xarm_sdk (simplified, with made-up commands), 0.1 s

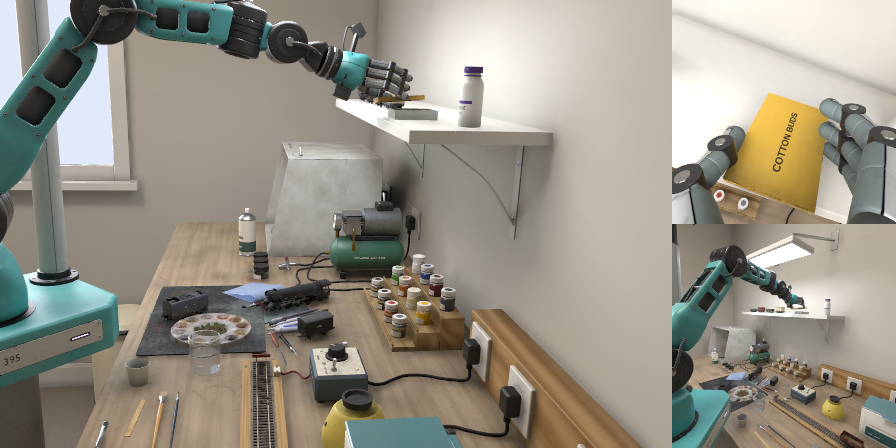R 428 608 521, 57 74 -35, 82 -48 31, 56, tips 0 -38 122, 19 33 123, 0 33 123, -19 37 123. Camera 1089 -433 565, -59 77 -24, 79 61 3
arm.set_servo_cartesian([427.9, 608.1, 520.7, 138.5, -61.8, 97.6])
arm.set_gripper_position(450)
arm.move_thumb(0.0, -37.8, 121.9)
arm.move_index(19.3, 33.1, 123.3)
arm.move_middle(0.0, 33.1, 123.3)
arm.move_ring(-19.3, 36.7, 123.4)

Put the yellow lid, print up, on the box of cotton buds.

arm.set_servo_cartesian([433.2, 614.3, 519.5, 133.7, -60.8, 104.9])
arm.set_gripper_position(427)
arm.move_thumb(0.0, -34.9, 121.8)
arm.move_index(19.3, 32.7, 123.3)
arm.move_middle(0.0, 32.7, 123.3)
arm.move_ring(-19.3, 32.2, 123.2)
